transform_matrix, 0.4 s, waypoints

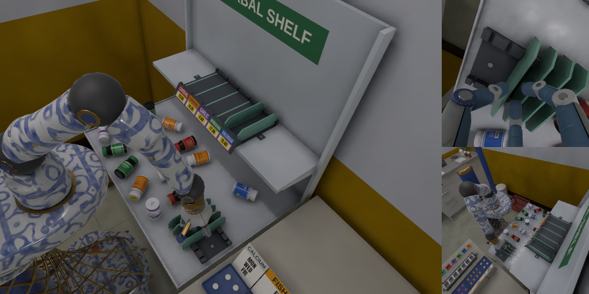R 393 -280 814, 12 0 -99, 1 100 0, 21, tips 0 -19 147, 16 9 146, -16 9 147. Base. Camera 142 -658 1728, 42 50 -76, 81 -59 5
matrix: -0.993 0.005 0.122 0.393 0.005 1.000 0.000 -0.280 -0.122 0.001 -0.993 0.814; gripper: 0.021; thumb: 0.000 -0.019 0.147; index: 0.016 0.009 0.146; middle: -0.016 0.009 0.147
base: 0.000 0.000 0.000

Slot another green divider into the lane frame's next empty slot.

matrix: -0.992 0.005 0.122 0.393 0.005 1.000 0.000 -0.281 -0.122 0.000 -0.992 0.793; index: 0.016 0.009 0.147; middle: -0.015 0.009 0.147
